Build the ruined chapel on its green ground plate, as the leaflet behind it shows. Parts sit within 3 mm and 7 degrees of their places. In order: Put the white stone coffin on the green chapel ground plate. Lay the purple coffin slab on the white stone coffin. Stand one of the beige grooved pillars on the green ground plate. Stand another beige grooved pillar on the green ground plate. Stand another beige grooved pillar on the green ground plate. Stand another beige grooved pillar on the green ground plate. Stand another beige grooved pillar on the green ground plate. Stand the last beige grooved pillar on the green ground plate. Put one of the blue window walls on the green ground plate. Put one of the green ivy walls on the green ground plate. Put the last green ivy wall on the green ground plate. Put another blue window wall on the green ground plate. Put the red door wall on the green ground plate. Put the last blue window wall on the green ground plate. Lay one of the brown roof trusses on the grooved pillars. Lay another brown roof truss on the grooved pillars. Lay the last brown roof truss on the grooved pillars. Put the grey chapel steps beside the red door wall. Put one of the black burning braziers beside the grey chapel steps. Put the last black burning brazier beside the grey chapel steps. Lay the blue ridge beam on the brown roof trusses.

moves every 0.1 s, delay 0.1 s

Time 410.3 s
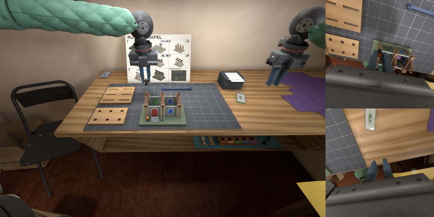C541 R615575374500600500600500499018e683543271 L482577385500600500600500501015e364505344

L527487451499501500500
L525504455
L521524462e523499515
L514542473e520508518
L508550484e517517520
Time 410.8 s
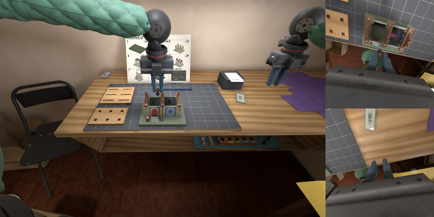C540 R615575374500600500600500499018e683543271 L496577362500600500600500500015e373498347

L503551492e513522520
L500546496e511522517
L499534498e509517513
L499521499
L500509499
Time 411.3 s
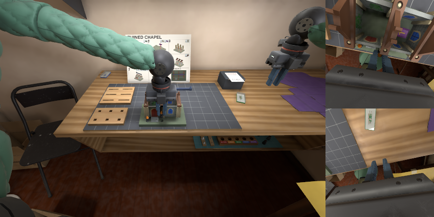C541 R615575374500600500600500499018e683543271 L498602357500600499600500500015e379506355

hold
hold
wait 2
L498500500
L498501500
L499504500
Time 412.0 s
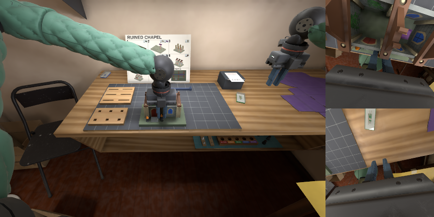C541 R615575374500600500600500499018e683543271 L498604357500600499600500500015e379508356

L499506500
L499506499
L499504499
L499502499
hold
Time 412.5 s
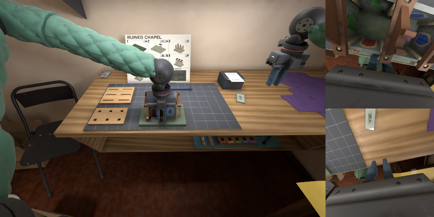C541 R615575374500600500600500499018e683543271 L498607357500600499600500500015e380509357

hold
L499500499500500500511
hold
hold
hold
hold
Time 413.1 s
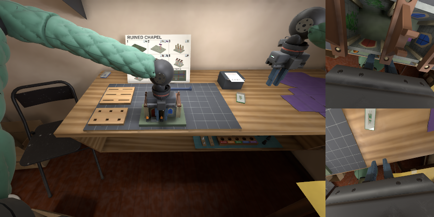C540 R615575374500600500600500499018e683543271 L498608357500600499600500500026e380509357

hold
R492500502500502500507 L499492499
R481503508500507500500 L499480500
R469506514500513500500 L496467500e493488491
R459509519500517500500e481499538 L492456501e488484486
R454511522500519500500e477498542 L484452502e480487482
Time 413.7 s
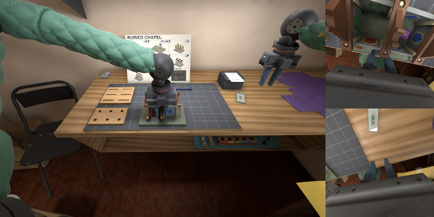C540 R608577378500600500599500490025e680543277 L498601357500600499600500500026e378506355

R453511523500520500500 L474455504e471493478
R453511523501520500500 L462464507e462502474
R453511522501520500500 L455475509e457510473
R453511522500520500500 L450484509e456517472
R452511523500520500500 L447489510500500500500e456521470
